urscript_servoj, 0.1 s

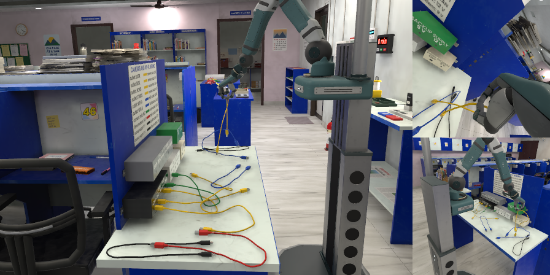R joints 31 27 130 -15 -15, 470 -243 299, -5 -15 -99, 94 -33 0, 0, tips 18 39 107, 19 52 108, 7 45 63. Torso joints 851. Base. Camera 421 1571 546, 9 -97 -24, -100 -8 -3
servoj([0.5474, 0.4776, 2.2625, -0.2618, -0.2600])
rq_move(255)
set_thumb([0.018, 0.039, 0.107])
set_index([0.019, 0.052, 0.108])
set_middle([0.007, 0.045, 0.063])
set_torso([0.851])
set_base([0.000, 0.000, 0.0000])

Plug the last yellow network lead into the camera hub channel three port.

set_thumb([0.019, 0.045, 0.103])
set_index([0.020, 0.046, 0.105])
set_base([0.000, 0.000, 0.0005])
